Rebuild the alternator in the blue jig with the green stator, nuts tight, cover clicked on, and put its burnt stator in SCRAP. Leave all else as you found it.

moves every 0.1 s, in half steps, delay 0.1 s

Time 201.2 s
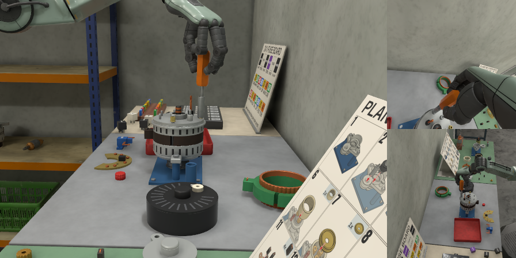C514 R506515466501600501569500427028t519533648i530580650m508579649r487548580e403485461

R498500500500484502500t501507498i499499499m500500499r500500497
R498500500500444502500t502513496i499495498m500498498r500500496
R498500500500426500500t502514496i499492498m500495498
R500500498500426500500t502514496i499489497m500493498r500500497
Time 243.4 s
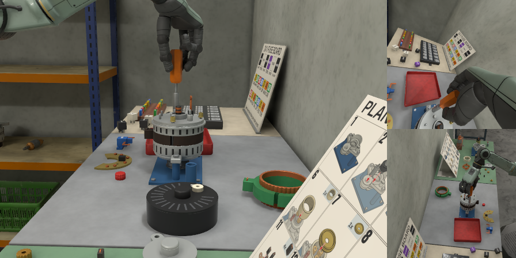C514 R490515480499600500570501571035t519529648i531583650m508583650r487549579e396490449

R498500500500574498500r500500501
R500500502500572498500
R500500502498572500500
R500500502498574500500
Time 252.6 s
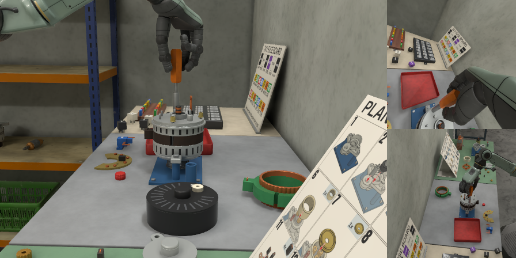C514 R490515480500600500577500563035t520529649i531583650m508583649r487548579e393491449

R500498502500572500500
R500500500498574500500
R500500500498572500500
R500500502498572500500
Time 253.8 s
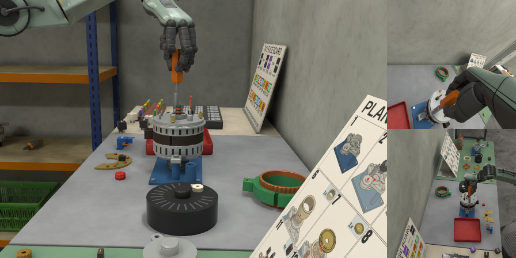C514 R490515480501600501559500419023t519535649i531578650m509577650r487548580e395488466

R498500500500446502500t502508497i499494498m499495497r500500497
R498500498500422500500t502516495i499493497m499494497r500500496
R498500498500418498500t502517495i499492497
R500498500500420498500r500500497
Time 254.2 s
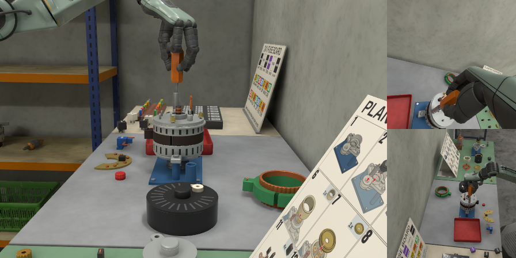C514 R490515480500600500586500449021t520535648i531576650m508575649r487549576e390491462

R502498500500424500500t501516496i498490498m500493498r500500497
R502498500500426500500r500500497
R500498500502426498500m500493497r500501497
R498500500502428498500r500501497
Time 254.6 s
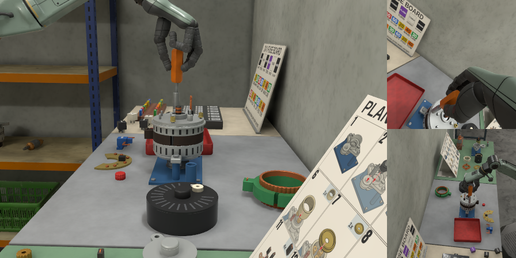C514 R490515480500600499600500504021t520535648i531576650m508575650r487549573e385493455

R500500498502428500500
R500500498500426500500r500501497
R500500500500424500500
R502500500500424500500
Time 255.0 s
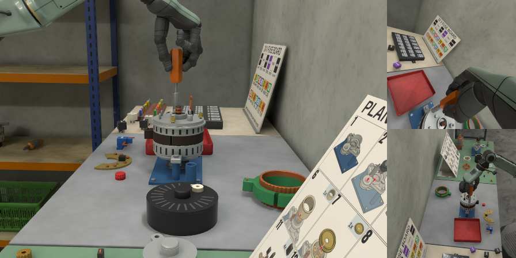C514 R490515480501600499583500556021t520535648i531576650m508574649r487550569e388493451

R502500498502422502500t501517495r499502499
R500500498502420502500
R500500498500418500500t501509498i499495499m500497499r500500499
R500500498500416500500t500501500i500499500m500499500r501499501
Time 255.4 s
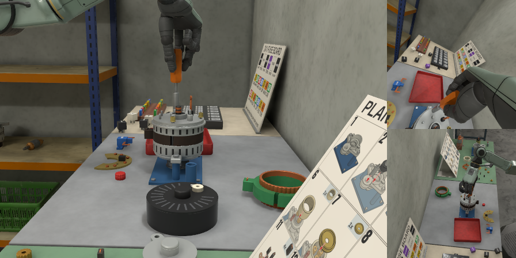C514 R490515480500600500537500593021t519535648i531576650m508574649r486552568e401488448

R500498498500430502500t500499500i500501500m500501500
R500500498500464502500r500499501
R500500500t500500499i500501500m500501500
Rt500499500i500501500m500501500
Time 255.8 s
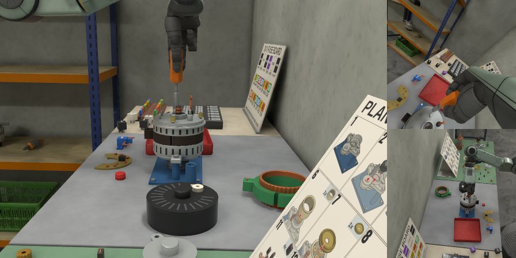C514 R490515480500600500499500600024t520533649i531577650m508576650r487551569e413481448

Rt500496500i500505500m500505500
Rt500495500i500507499m500508499r500499505
Rt500497500i500505499m500506500r500499506
Ri500501500m500502500r500499507
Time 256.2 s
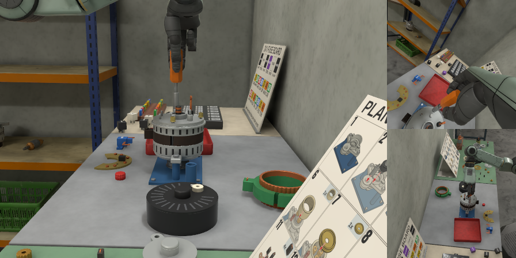C514 R490515480500600500499500600035t519529648i531583650m508582649r487549572e413480448

Rr500499506
hold
Rr500500503
hold
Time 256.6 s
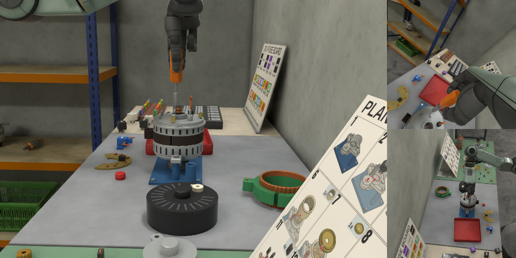C514 R490515480500600500499500600035t519529648i531583650m508583649r487548579e413480448

hold
hold
R500500500500532500500
R500500500500566500500
R498500500500580500500
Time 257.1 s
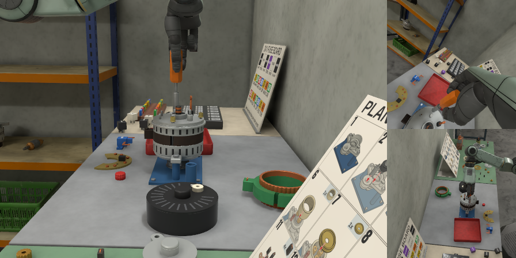C514 R491515480500600500508500600035t519529648i531583650m508583649r487549580e411482447

R498498500500584498500
R498500502500582498500
R500500502500580500500
R502500500500578500500
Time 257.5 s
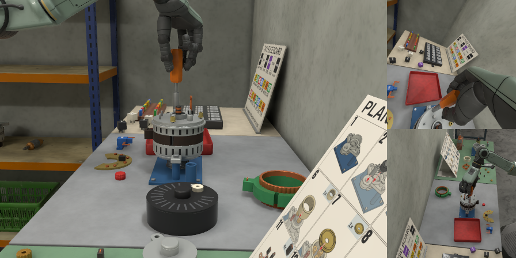C514 R490515480500600500565500576035t519529648i531583650m508583649r487549580e395490449

R500500500498574498500
R500500502498572498500
R500500502498572500500
R500500502498572500500
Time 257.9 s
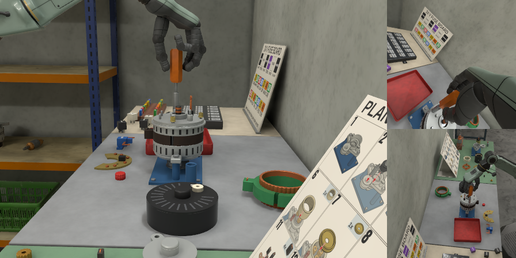C514 R490515480500600500596500529035t519529648i531583650m508583649r487549580e386493452

R500500502498572500500
R500500502500572500500
R500500500500576500500
R500500500498578500500t500501500i500498500
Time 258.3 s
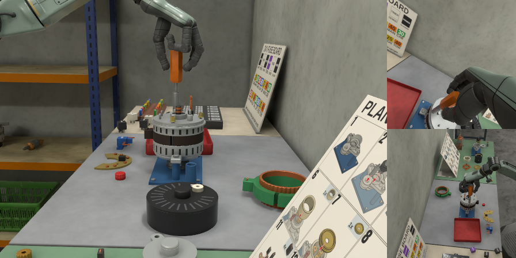C514 R490515480500600501597500474035t519529648i531583650m508583649r487549580e386493457

R502500502498580502500t500504500i500495500m500496500
R502500502498578502500t500508500i500495500m500493500
R502500502498554502500t500510500i500494500m500491500
Rt500504500i500494500m500496500
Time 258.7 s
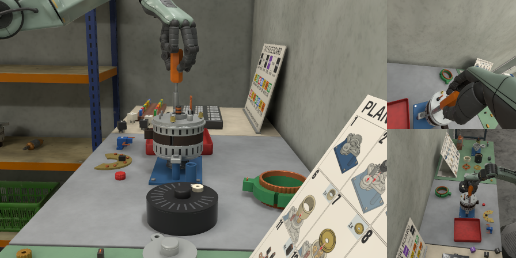C514 R490515480501600501565500424027t519533648i531579650m508579649r487549580e394489465

R498500500500474502500t500499500i500499500
R498500498500436500500t501505498i499497498m500499499r500500499
R498500498500420500500t502513496i499495498m500496498r500500496
R498500500500418500500t502518495i499492498m500494498
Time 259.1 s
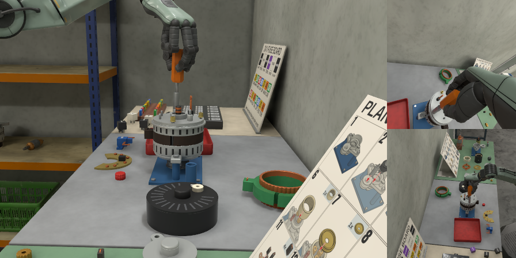C514 R491515480500600500575500434022t519535649i531577650m508575649r487549580e392490463

R500500500500422498500t502516496i499491498m500494498r500500496
R500500500500424498500m499493498r500500497
R500500500500426500500i498489497m499493497r500500497
R500500500502426500500r500501497
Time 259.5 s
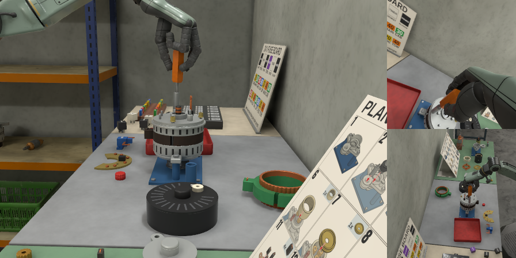C514 R490515480500600499599500487019t520538648i531577650m508574649r487549574e385493456

R500500500502426500500t502516495i498490497r500501497
R500500498502426500500
R500500500500426500500r500501497
R500500500500426500500
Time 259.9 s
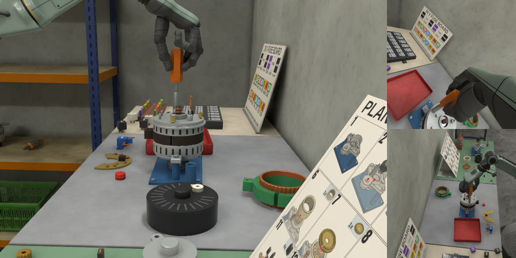C514 R490515480500600500591500541018t519537648i531576650m508573649r487550571e387493451

R500500500502424500500t501514496i499491498m500495498r500501498
R502500498502420500500t501507498i500496499m500498499r500500501
R502500498500418500500t501500500i499500500m500501500r500499502
R500500498500416502500t500499500i500501500
